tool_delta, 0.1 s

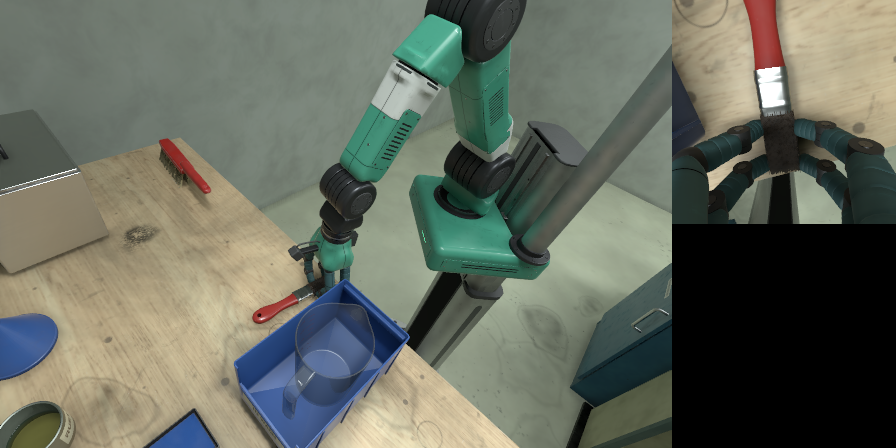R 60 597 438, -5 100 -2, -50 0 87, 22, tips 18 -23 146, 18 15 145, -18 19 146, -18 -19 146. Camera 1516, 10 69 72, 99 -15 0

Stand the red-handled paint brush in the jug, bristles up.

R502498466502498503485t500515495i500479491m500476490r500524489
